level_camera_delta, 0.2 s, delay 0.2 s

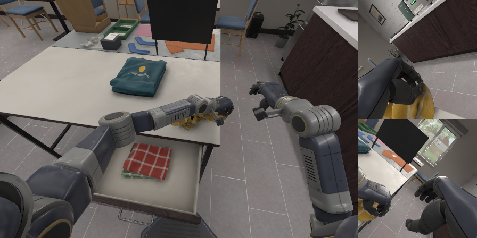R 289 408 407, -2 88 47, -4 -47 88, 52, tips 15 13 125, 21 81 125, 4 80 125, -13 81 122, -28 83 109. L 235 579 484, 32 93 18, -80 37 -47, 0, tips 16 -47 121, 22 -60 125, 4 -54 123, -12 -54 121, -28 -56 109. Base. Head 5 52. Camera 1430, 0 79 61, 100 0 0

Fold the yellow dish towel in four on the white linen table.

R500500500500500500501t500500500i500500500m500500500r500500500l500500500 L518520494504500494500t501490495i499511496m500500500r500501500l500501500 B500500500
